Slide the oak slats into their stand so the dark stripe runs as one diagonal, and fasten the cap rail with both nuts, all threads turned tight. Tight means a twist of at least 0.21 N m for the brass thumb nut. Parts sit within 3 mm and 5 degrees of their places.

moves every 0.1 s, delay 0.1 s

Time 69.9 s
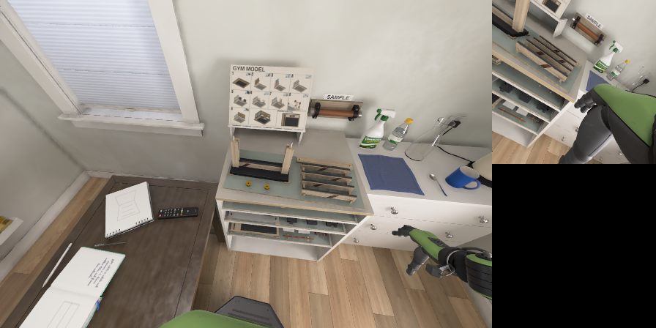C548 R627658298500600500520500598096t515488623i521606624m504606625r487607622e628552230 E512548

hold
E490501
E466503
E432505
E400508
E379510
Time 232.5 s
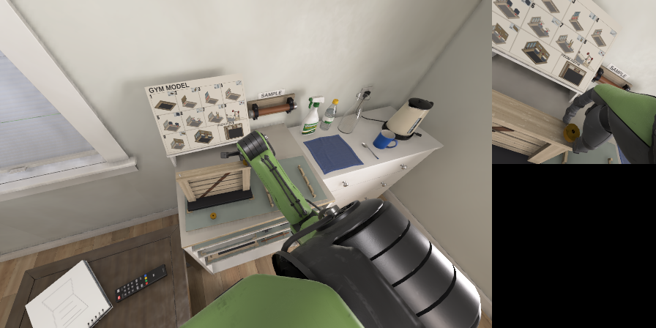C551 R500643367501600501495499600004t499533625i531559625m506544568r490542560e545632295 E467552

Rt511508500i494492498
Rt511508499i495492497
Rt511508499i494492497m500500501
Rt512508498i494492496r500500501
Rt514509498i494492496
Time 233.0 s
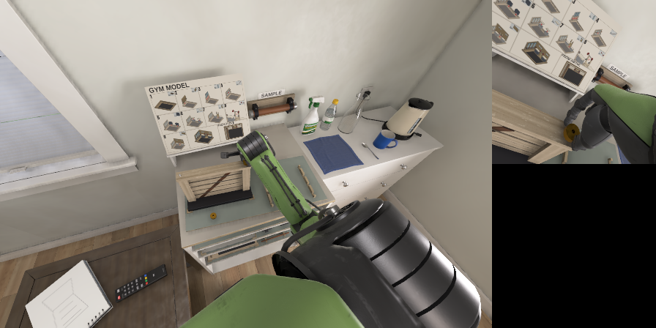C551 R500643367501600501495499600004t501532625i527559626m506544569r490542561e545632295 E467552

Rt515509497i494492496
Rt515510497i494491496
Rt515511497i494491496
hold
Rt509498501i496502500
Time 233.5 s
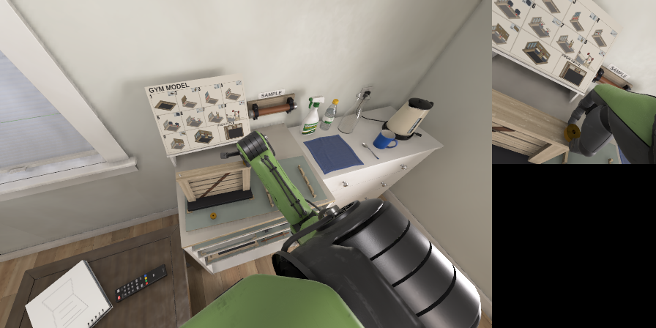C551 R500644367501600501494499600010t506529624i518563625m506544570r490542562e545632295 E467552

Rt508496500i498505500
Rt507495500i499505500
Rt498497500i503503500
Rt490500500i509499500
Rt486505500i514495500
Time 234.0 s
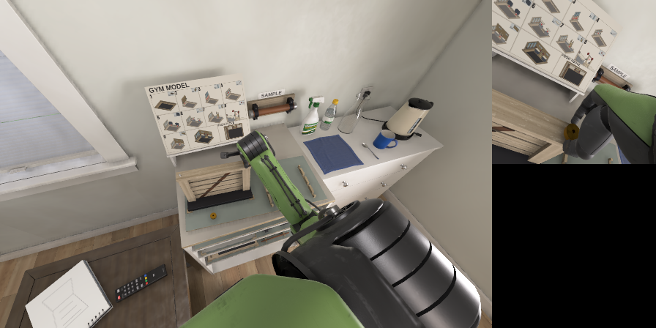C551 R500643367501600501495499600019t512523625i517569625m506544570r490542562e545632295 E467552

Rt486508500i513492500
Rt494509500i506492499
Rt503511500i498490499
Rt510513499i494488497
Rt512509500i494490498
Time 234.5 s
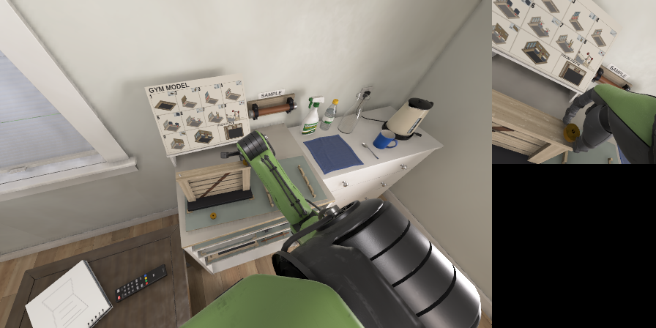C551 R500643367501600501495499600003t499533625i529558625m506544570r490542562e545632295 E467552

Ri495492497
Rt511507499i494492497
Rt512508498i494492496
Rt513509498i494493496
Rt514509497i494493496
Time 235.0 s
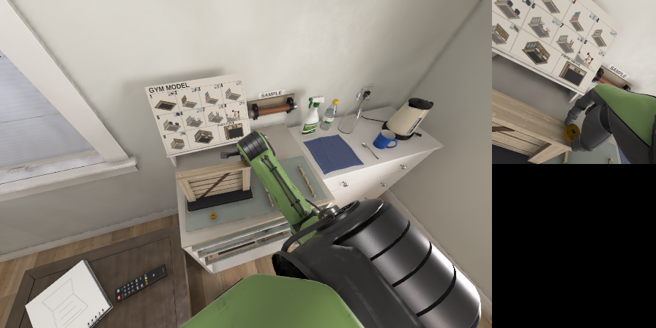C551 R500643367501600501495499600006t503531625i525559625m506544570r490542562e546632295 E467552

Rt513511497i493492497
Rt513511497
Rt513512497i495491497
Rt508499500i495503500
Rt508497500i496505500
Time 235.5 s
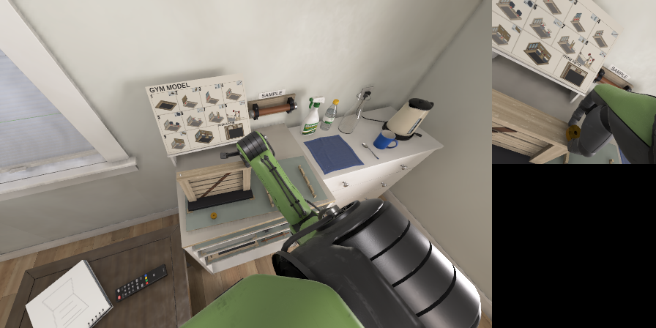C551 R500643367501600501494499600012t510527625i517563625m506544570r490542562e546632295 E467552

Rt505496500i498507500
Rt499497500i501504500
Rt492499500i507501500
Rt487504500i513496500
Rt485508500i514493500
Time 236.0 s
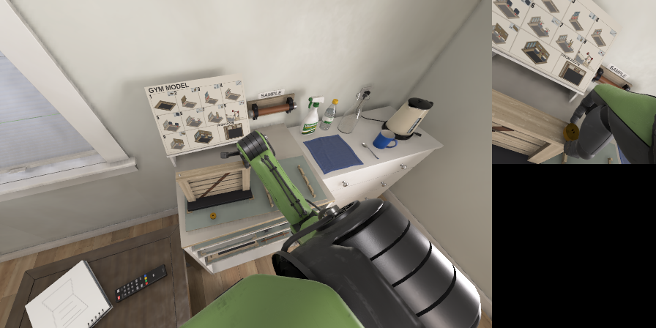C551 R500643367501600501495499600017t507524625i522568626m506544570r490542562e546632295 E467552

Rt490509500i509492500
Rt499510500i501491499
Rt508512499i495488497
Rt511513499i493487497
Rt512508500i495492498
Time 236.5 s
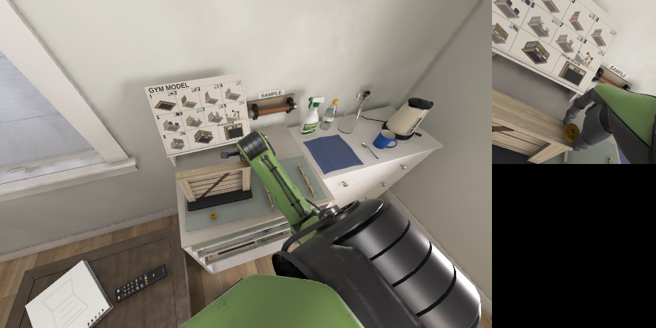C551 R501643367501600501495499600002t500534625i529558625m506544570r490542562e545632295 E467552

Ri495492497
Rt512507499i494492496
Rt513507498i494492496
Rt514508497i493492496
Rt515508497i493492496
Rt516509498
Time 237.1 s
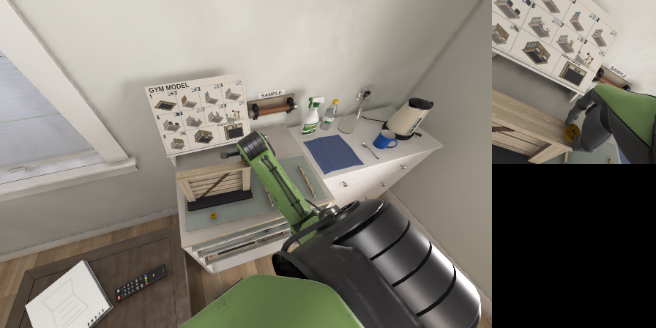C551 R500644367501600501494499600006t501532624i523560625m506544570r490542562e545632295 E467552

Rt517511498i495491497
hold
Rt513509499i498492498
Rt511500500i499499499
Rt510493501i498505500
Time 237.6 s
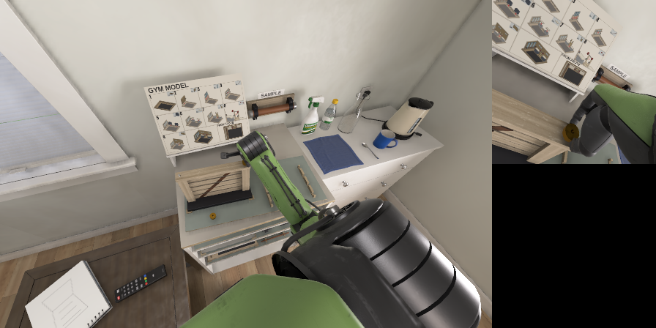C551 R500644367501600501494499600009t504530624i517564626m506544570r490542562e545632295 E467552

Ri498505500
Ri499504500
hold
hold
hold
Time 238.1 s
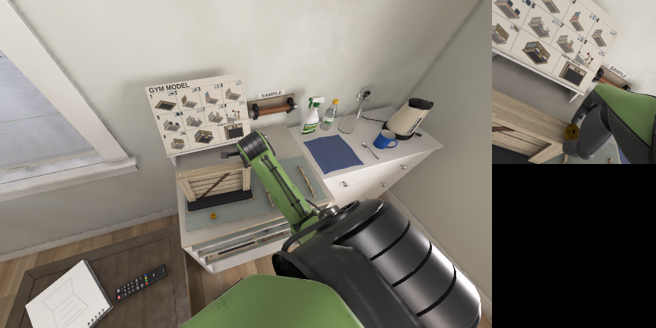C551 R500643367501600501495499600018t514524624i515569625m506544570r490542562e545632295 E467552

Rm500500502r500500501
Rt501500500m500499504r500499504
hold
Ri500501500m500500501r500499503
Rt500495501i501507501m500500505
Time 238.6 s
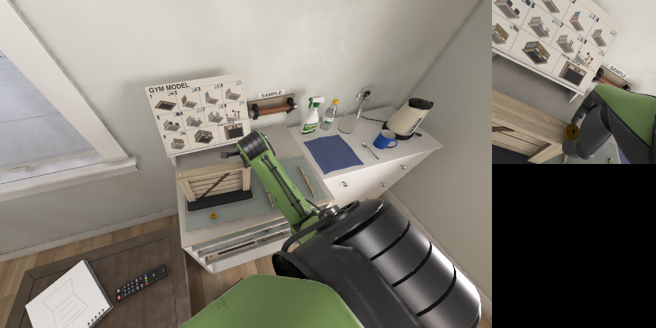C551 R500643367501600501495499600018t515523624i515570625m506543573r490541566e545632295 E467552

Rt500483502i500519502m499505524
Rt500475501i506528500m497527546
Rt501474499i507524499m497559545
Rt501482498i506514498m500556527
Rt500488497i504508498m501537510
